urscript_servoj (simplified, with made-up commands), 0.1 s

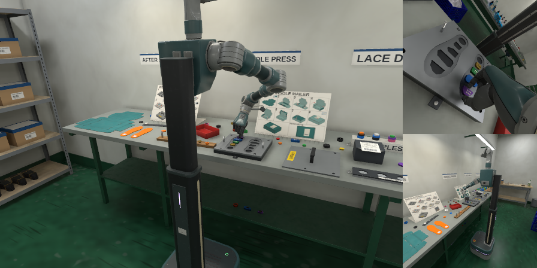R joints 64 25 -102 69 106 -84 -144, 432 -81 39, -1 14 -99, -100 -5 0, 11, tips 14 29 124, 15 65 125, 7 45 63, -10 43 56, -22 42 51. Torso joints 884. Base. Camera -922 -566 603, 81 46 -35, 48 -88 -4
servoj([1.1221, 0.4326, -1.7750, 1.2090, 1.8419, -1.4737, -2.5164])
rq_move(225)
set_thumb([0.014, 0.029, 0.124])
set_index([0.015, 0.065, 0.125])
set_middle([0.007, 0.045, 0.063])
set_ring([-0.010, 0.043, 0.056])
set_little([-0.022, 0.042, 0.051])
set_torso([0.884])
set_base([0.000, 0.000, 0.0000])

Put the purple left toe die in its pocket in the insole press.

servoj([1.1363, 0.4628, -1.7497, 1.2522, 1.8642, -1.4681, -2.4451])
rq_move(184)
set_thumb([0.015, 0.017, 0.124])
set_index([0.015, 0.079, 0.125])
set_middle([0.007, 0.044, 0.069])
set_ring([-0.010, 0.041, 0.060])
set_little([-0.022, 0.041, 0.054])
